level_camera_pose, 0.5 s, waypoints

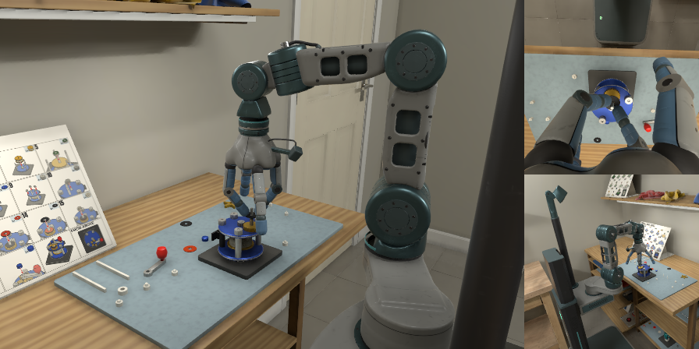R -11 373 877, 0 100 0, -98 0 -20, 10, tips 0 -14 158, 97 0 156, 0 15 158, -98 0 155. Base. Camera 507, 1 32 95, 100 -2 0
R497593469500600500402500480010t500500500i500500500m500500500r500500500 B500500500

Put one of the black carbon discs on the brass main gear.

R497598469500600500402500480000t500510495m500484491
